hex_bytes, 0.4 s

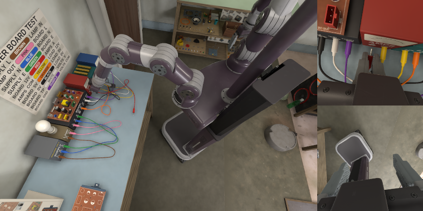R 529 646 764, 0 100 0, 97 0 24, 94. L -391 822 507, -49 87 9, 19 0 98, 11. Base. Camera 872, 3 90 44, 100 -4 0

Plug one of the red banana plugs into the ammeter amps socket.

8008008008008008000007F87F97FF800800800FF4800800800
